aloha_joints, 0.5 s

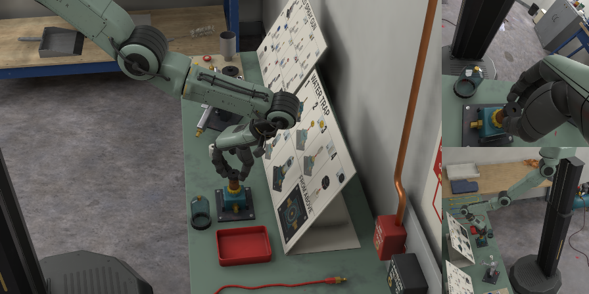R joints 24 41 34 12 -110 -161, 537 -183 122, 0 0 -100, -73 69 0, 25, tips 20 33 148, 31 78 150, 8 78 149, -13 51 67. Torso joints 825. Camera 261 -1350 1226, 16 75 -65, 97 -23 -3
[0.425, 0.714, 0.592, 0.212, -1.916, -2.801, 0.22, 0.020, 0.033, 0.148, 0.031, 0.078, 0.150, 0.008, 0.078, 0.149, -0.013, 0.051, 0.067, 0.825]

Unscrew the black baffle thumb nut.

[0.425, 0.712, 0.597, 0.219, -1.917, -2.788, 0.24, 0.020, 0.033, 0.148, 0.031, 0.078, 0.149, 0.008, 0.079, 0.149, -0.013, 0.051, 0.068, 0.825]
